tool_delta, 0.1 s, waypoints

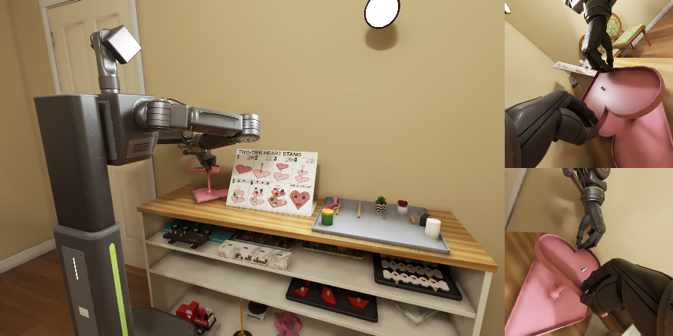R -234 298 1280, 5 98 17, 14 -18 97, 0, tips 13 34 103, 21 43 105, 5 43 105, -9 36 47, -18 35 42. L -280 300 1422, 16 99 -6, -86 17 47, 2, tips 13 -32 104, 21 -47 106, 6 -46 105, -9 -36 47, -18 -35 43. Base. Camera 463, 0 22 98, 100 2 0

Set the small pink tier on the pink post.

R500500500498500500500t503530482i495482491m499483488r500499501l501499501 L500499499499499500511t500508500i499492500m500493500r500501502l501501501 B500501500
